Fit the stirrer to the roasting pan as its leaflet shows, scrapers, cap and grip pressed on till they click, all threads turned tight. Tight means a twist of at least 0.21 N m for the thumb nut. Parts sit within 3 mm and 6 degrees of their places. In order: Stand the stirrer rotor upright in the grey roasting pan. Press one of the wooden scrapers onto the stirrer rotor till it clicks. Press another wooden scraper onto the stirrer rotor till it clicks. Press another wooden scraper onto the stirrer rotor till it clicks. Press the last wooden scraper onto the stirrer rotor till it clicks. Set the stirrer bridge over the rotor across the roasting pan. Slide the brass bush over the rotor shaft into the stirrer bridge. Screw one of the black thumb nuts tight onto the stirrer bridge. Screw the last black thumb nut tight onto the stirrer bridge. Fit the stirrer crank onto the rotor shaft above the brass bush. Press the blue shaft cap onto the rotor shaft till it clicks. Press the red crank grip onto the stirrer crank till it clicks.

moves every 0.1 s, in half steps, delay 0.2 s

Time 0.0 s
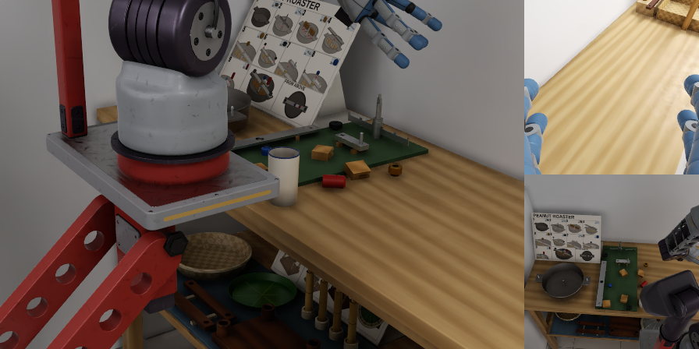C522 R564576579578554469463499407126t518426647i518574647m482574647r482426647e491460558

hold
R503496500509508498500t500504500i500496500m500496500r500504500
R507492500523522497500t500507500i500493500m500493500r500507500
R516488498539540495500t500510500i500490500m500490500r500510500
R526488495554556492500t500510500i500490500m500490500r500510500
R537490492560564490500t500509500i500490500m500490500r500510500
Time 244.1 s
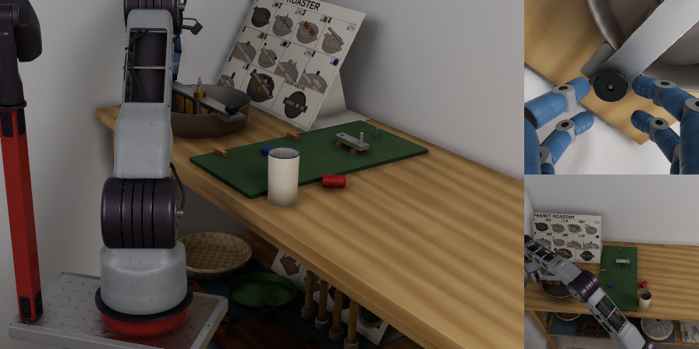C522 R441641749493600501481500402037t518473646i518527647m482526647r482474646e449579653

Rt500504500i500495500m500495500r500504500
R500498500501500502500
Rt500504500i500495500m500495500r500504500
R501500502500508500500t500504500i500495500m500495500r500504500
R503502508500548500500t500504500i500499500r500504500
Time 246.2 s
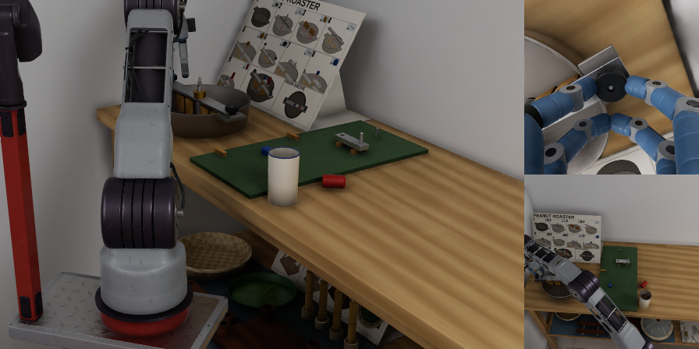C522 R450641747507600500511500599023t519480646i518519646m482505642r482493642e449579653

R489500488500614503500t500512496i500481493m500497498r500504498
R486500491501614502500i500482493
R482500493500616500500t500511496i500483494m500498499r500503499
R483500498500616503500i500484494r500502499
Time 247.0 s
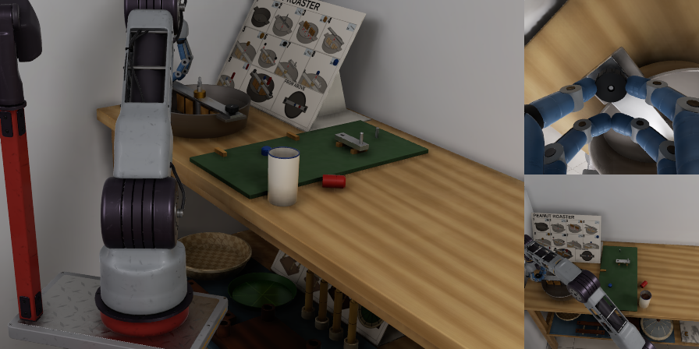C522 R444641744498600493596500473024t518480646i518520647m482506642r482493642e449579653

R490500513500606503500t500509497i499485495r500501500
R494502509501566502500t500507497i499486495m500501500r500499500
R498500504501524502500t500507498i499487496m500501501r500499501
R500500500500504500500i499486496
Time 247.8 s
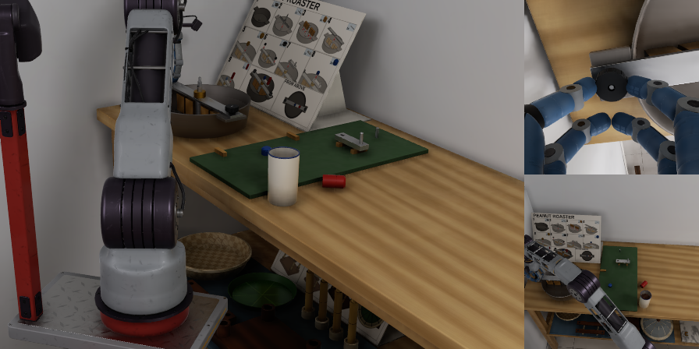C522 R442641746493600497544500410024t518480646i518520647m482507643r482491643e449579653

R505500494500442500500
R508502491500408497500t500499500i500501500m500502501r500498501
R511500492500392497500t500499500m500502500r500498500
R512500493499386498500t500497500i500503500m500504500r500496500
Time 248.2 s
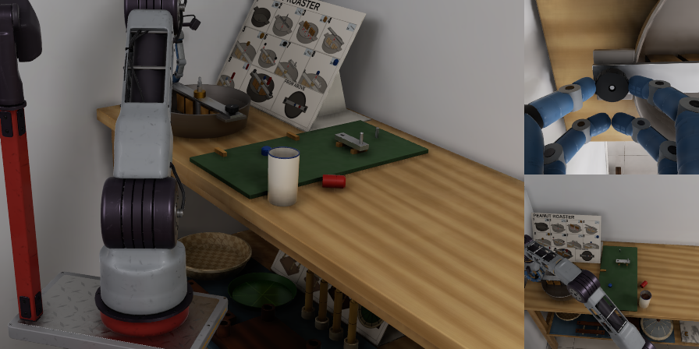C522 R442641745494600496563500423027t518479646i518522647m482507643r482491643e449579653

R515500496499386498500t500494500i500506499m500511501r500489501
R517500499500388500500t500495500m500514502r500487502
R515500504500388500500t500498500i500502500m500513503r500488503
R515500506500386497500i500499500m500509502
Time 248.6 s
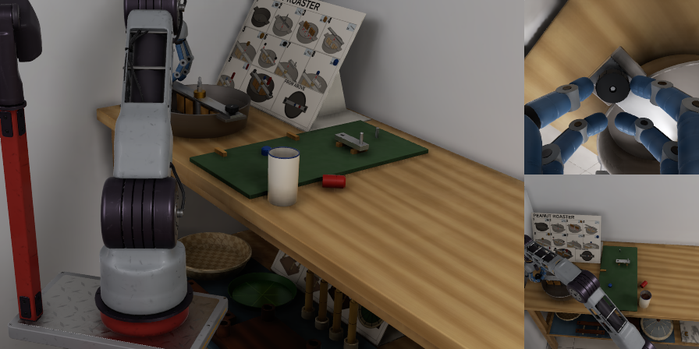C522 R445641744500600493600500506036t518474646i518527647m482514644r482484644e449580653

R512500509500386497500r500496501
R510498510500388497500
R508500514500388497500
R504500515499388498500r500499500
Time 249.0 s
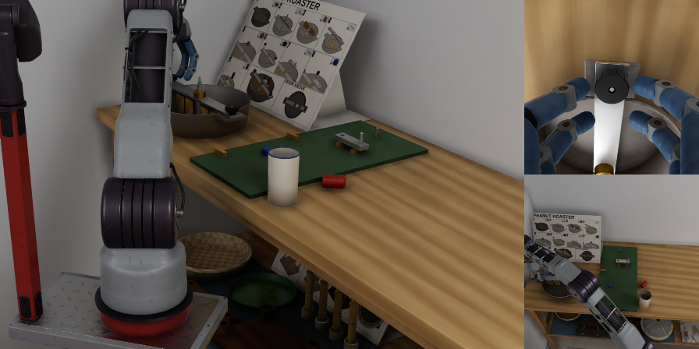C522 R449641745505600496561500579037t518473646i518527646m482525646r482475646e449579653

R502502516499388498500m500501500
R499500516500388500500
R495498514500386500500
R492498513500386497500
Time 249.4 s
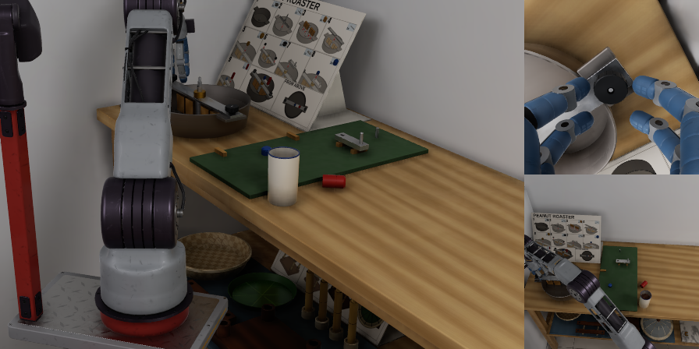C522 R450641749507600501481500598037t518473646i518527646m482526646r482474646e449579653

R488500511500388497500
R486502508502388499500
R486500505502388499500
R487498502499388498500
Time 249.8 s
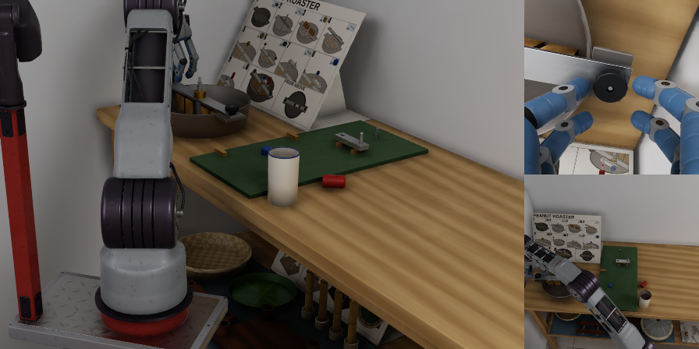C522 R447641752503600506413500550037t518473646i518527646m482526646r482474646e449579653

R486500501499386498500
R485502496500386497500
R486500491500388497500
R487500490499388498500
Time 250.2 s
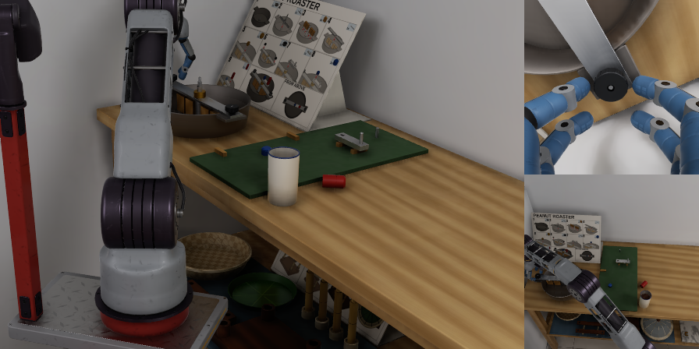C522 R444641752497600507406500467037t518473646i518527646m482526646r482474646e449579653

R492500489499388498500
R493500488500396500500
R496500491500434500500
hold
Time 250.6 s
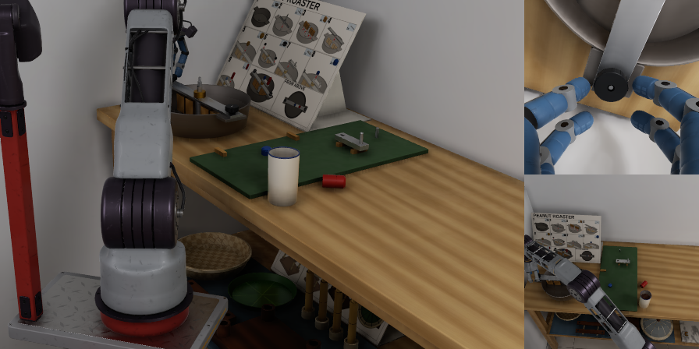C522 R442641750493600503462500408037t518473646i518527646m482526646r482474646e449579653

R500500500500496500500
hold
hold
Rt500502500i500499500r500501500
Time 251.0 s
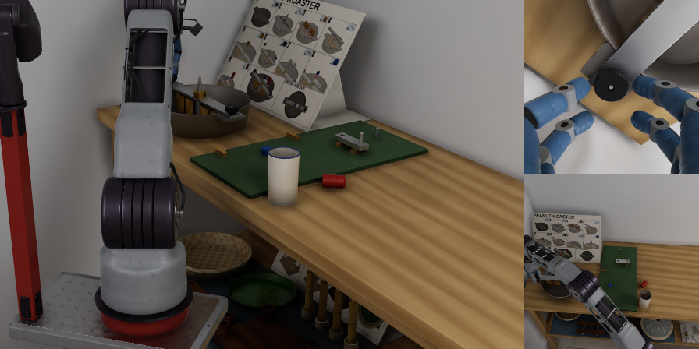C522 R441641749493600501481500402037t518473646i518527646m482526646r482474646e449579653

R500498500502502499500t500505500i500495500m500496500r500504500
hold
R500500503500508500500t500505500i500495500r500504500
R503502508498548501500t500505500i500496500m500496500r500504500
R506502511500590500500t500501500i500501500r500504500
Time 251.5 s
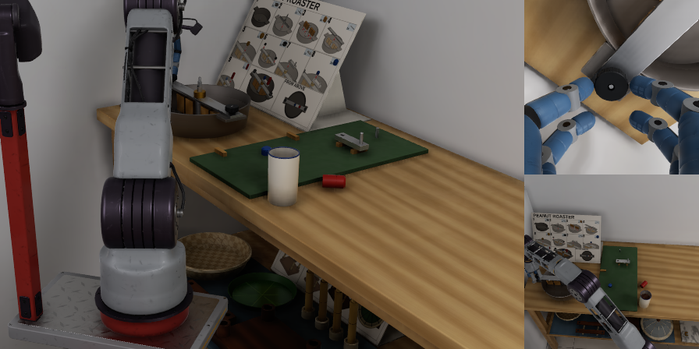C522 R441640749493600502480501402030t518477646i518523646m482524646r482476646e449579653

R508500511501610502500t500499500i500501500m500496501r500504501
R510500510501614502500t500507498i500491497m500494498r500507498
R514500509501614502500t500520492i500473489m500477490r500523489
R514500505501614502500t500530486i500461479m500465480r500535479
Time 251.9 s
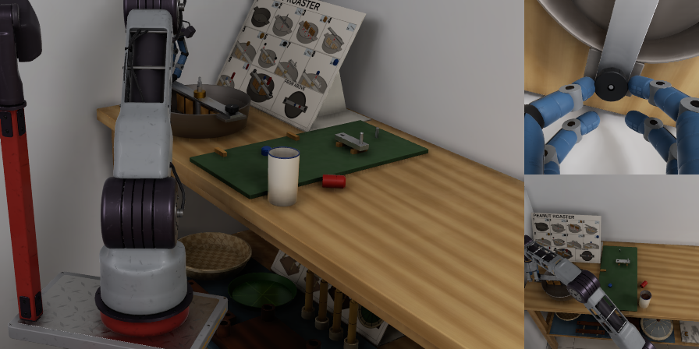C522 R443641751496600506423500436029t518478647i518523647m482520646r482481647e449579653

R516500501500614503500t500528486i500463481m500472484r500527484
R514500499500614503500t500525489i500467484m500483492r500516492
R514500495501614502500t501522491i500472488m500488495r500512495
R511500492501616502500t501520493i500475490m500491497r500509497
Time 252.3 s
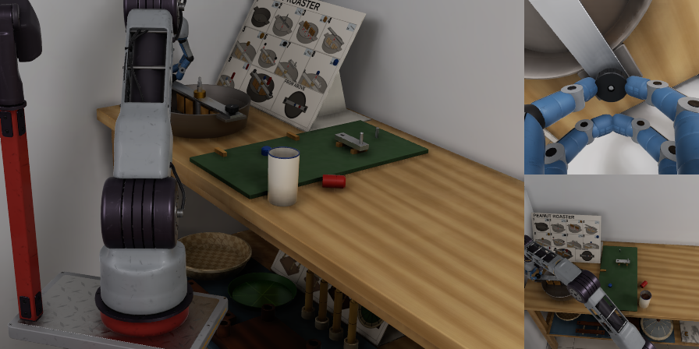C522 R446641752501600507401500517022t518481646i518519646m482505640r482495640e449579653

R509500488501616502500t501518493i500478491m500493497r500507497
R508500487500614503500t500516494i500480493m500496498r500504498
R504500485500614503500t500513496i500484495m500499500r500501500
R501502484501614502500t500511496i500487496m500502501r500498501
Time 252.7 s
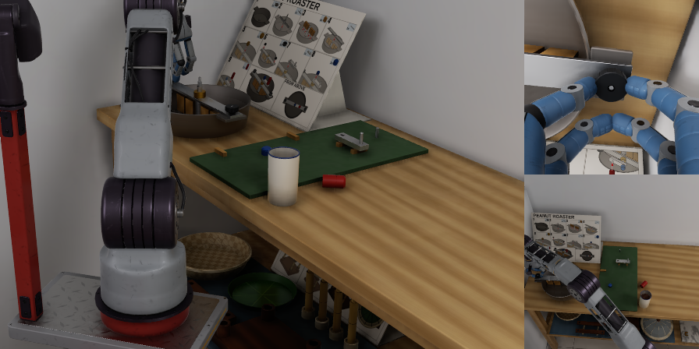C522 R449641750507600504449500586023t518481647i518520646m482506642r482495641e449579653

R496502485501614502500t500509497i500488496m500503501r500497501
R494502485501614502500t500508498i500491498m500505502r500495502
R490502487501616502500t500507498i500492498m500505502r500495502
R487502490501616502500r500496502
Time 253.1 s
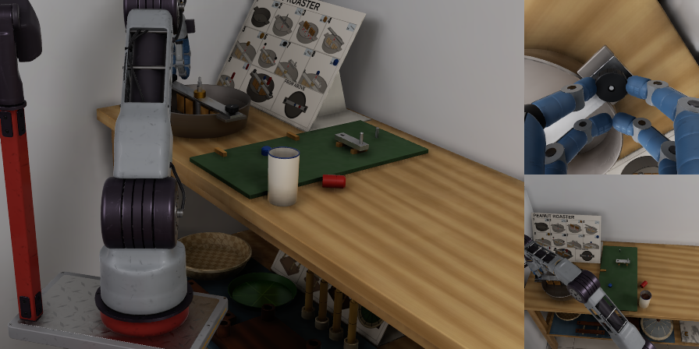C522 R450641747507600499521500598024t518480647i518520646m482508643r482493642e449579653

R487502492500614503500i500492498m500503501r500497501
R485502494501614504500t501506498i500493498
R483502498501614502500m500502500
R484502502501614502500i500492498m500501500
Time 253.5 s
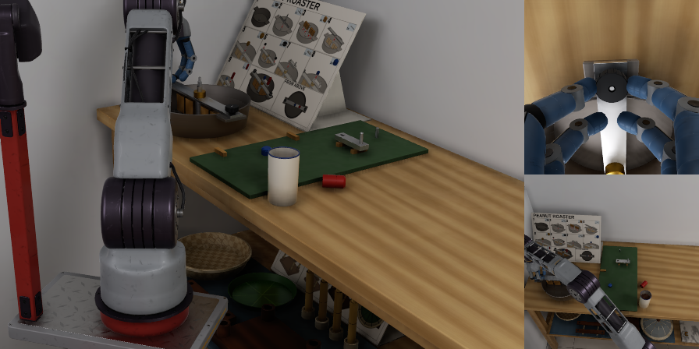C522 R447641744504600494588500547024t518480647i518521647m482513645r482488644e449579653

R484502505501614502500t500508497i500489496m500498499r500502499
R485502506501616502500t500509497i500487495m500495498r500504498
R487502510500616503500t500510497i500486495m500494498r500505498
R491500512500606503500t500511496i500485495m500495498r500505498
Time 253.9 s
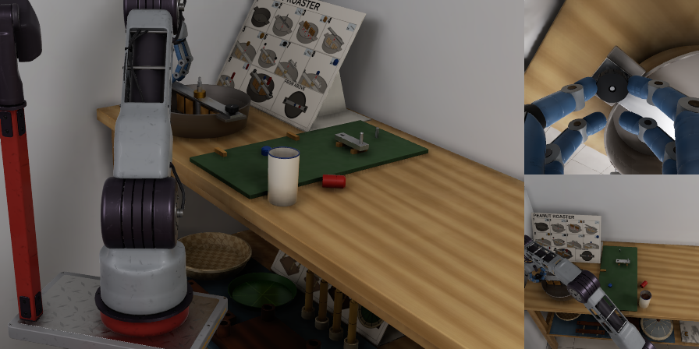C522 R443641744497600494589500453024t518481647i518521647m482514644r482488644e449579653

R494500509501566502500i500484495r500504499
Ri500486496m500499500r500501500
R500500500500504500500t501509497i500487496m500501501r500499501
Rt501508497i500488496m500502501r500498501
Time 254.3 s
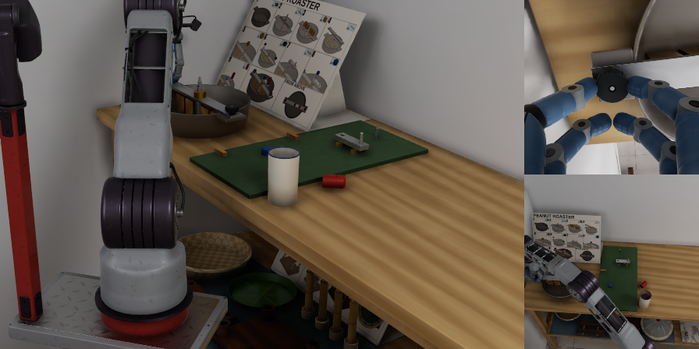C522 R442641746494600497546500411024t518481647i518521646m482508642r482492642e449580653

Rt500507498i499489497m500503501r500497501
R500500500500498500500t500505499i500492498
R499500498500492500500t500502499i500497499m500499500r500501500
R500502497500478500500t500500499i500501500
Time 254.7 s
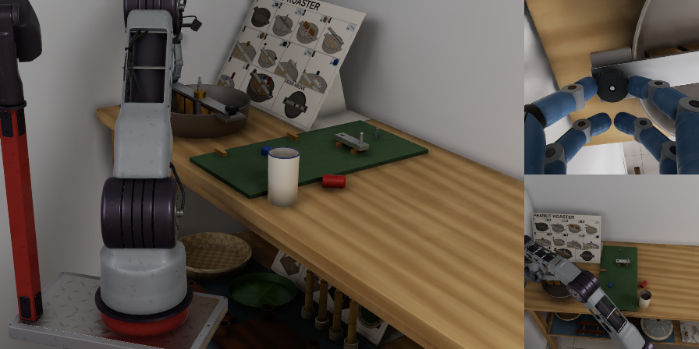C522 R442641746494600497544500410024t518481647i518521646m482510643r482491643e449580653

R505502494500442500500m500499500r500501500
R510500490499406498500t500499500i500501500m500501500r500499500
R513500490499390498500t500499500m500502500r500498500
R514500495499388498500t500497500i500502500m500504500r500496500
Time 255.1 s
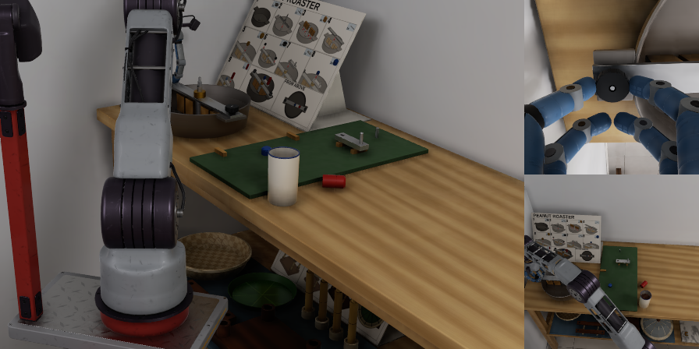C522 R442641745495600496563500422027t518480646i518523647m482509643r482492643e449579653

R515500496499388498500t500494500i500506500m500511501r500489501
R514500499499388498500i500506500m500513502r500487502
R515500504500388500500t500497500i500503500m500511503r500488503
R515500506502386499500m500507502r500492502
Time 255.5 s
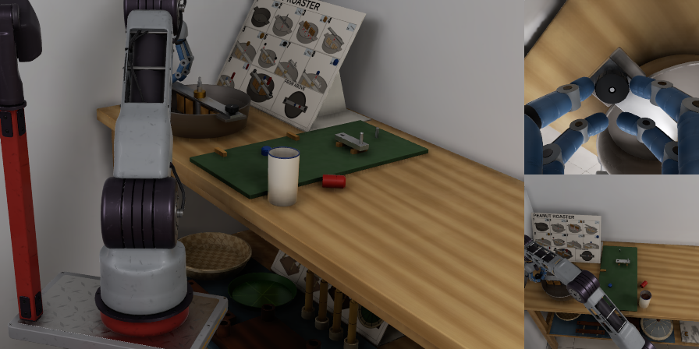C522 R445641744500600493600500495033t518476647i518525647m482514644r482487644e449580653

R513498508500386497500i500498500m500504501r500495501
R510498510499388498500
R508502514499388498500
R505500516499388498500
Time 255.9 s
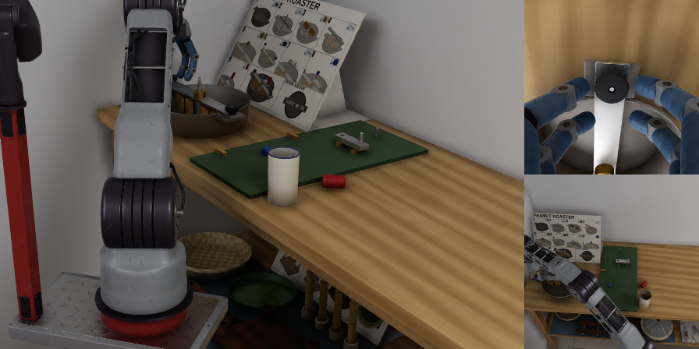C522 R448641745505600496569499572039t518473647i518528647m482525646r482475646e449579653

R499500516500388497500
R498500514500386497500
R495498514499386498500
R494502515499388498500
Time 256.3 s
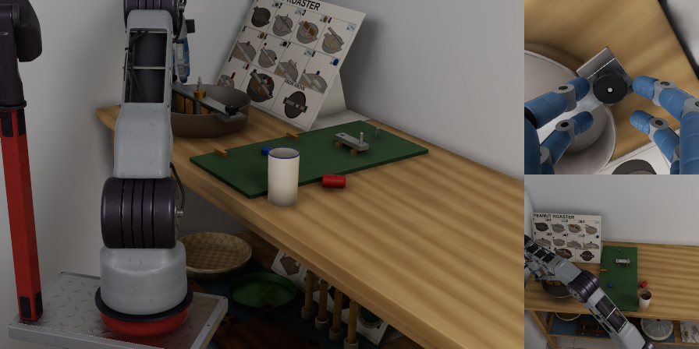C522 R449641749507600502481500598037t518473647i518527647m482526646r482474646e449579653

R488502511499388498500
R486498508500388497500
R486500505500388497500
R487500502499388498500
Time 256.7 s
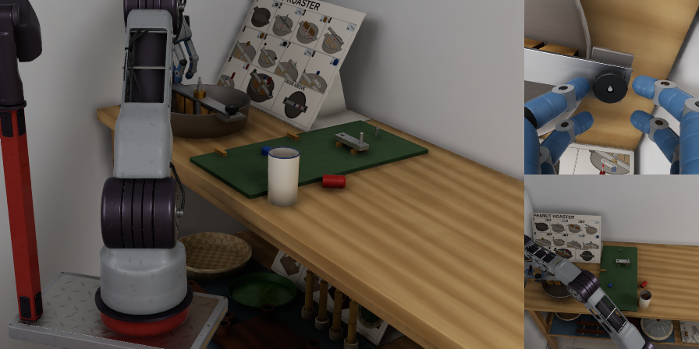C522 R447641752504600506413500550037t518473647i518527647m482526646r482474646e449579653

R484500499499386498500
R485500496499386498500
R485500494499388498500
R488502491499388498500
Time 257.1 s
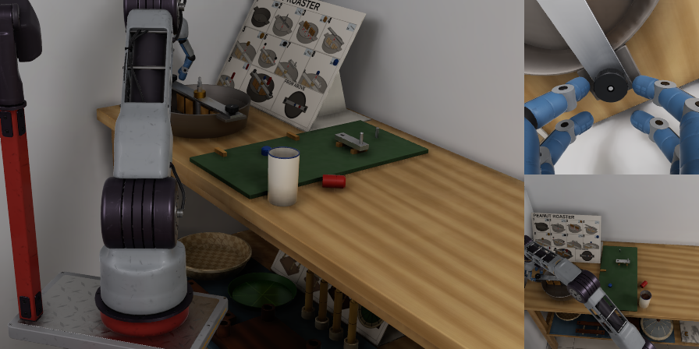C522 R445641752499600507402500478037t518473647i518527647m482526646r482474646e449579653

R490500487499388498500
R493500488499394498500
R497500492500434500500
hold
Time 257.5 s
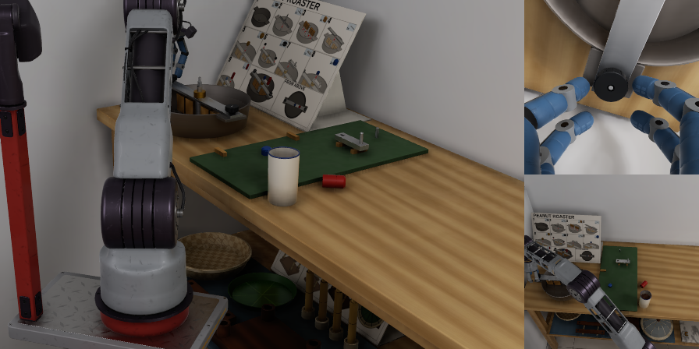C522 R442641750494600503452500412037t518473647i518527647m482526646r482474646e449579653

hold
R500500500500500500500
hold
Rt500502500i500498500m500499500r500501500
R499498498500498500500t500505500i500494500m500495500r500504500
R500496497t500508500i500491500m500492500r500508500
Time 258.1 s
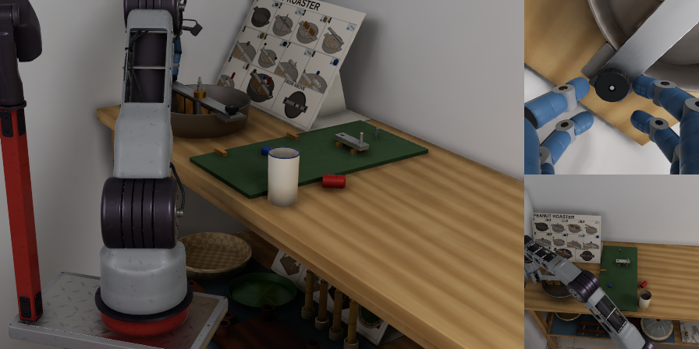C522 R441641749493600502480500402037t518473647i518526647m482526646r482474646e449579653

Rt500510500i500489500m500490500r500510500
R501502502500508500500t500502500i500494500m500496500r500504500
R502502506500548500500t500499499i500500499m500495500r500504500
R506502511501592502500t500509497i500488496m500492498r500507498
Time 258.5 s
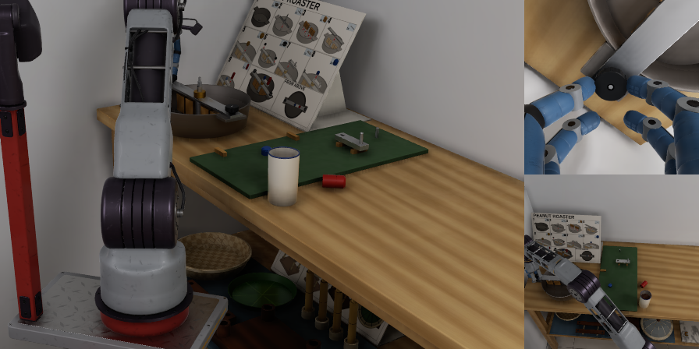C522 R441640749493600502479500402026t518479648i518521648m482517646r482482646e449579653

R510502513501612502500t500523491i500470486m500475488r500525488
R511500512500616503500t500534483i500456474m500462475r500538476
R513500508500616503500t500536480i500452468m500466474r500535475
R514500505501616502500i500453469m500470478r500531479
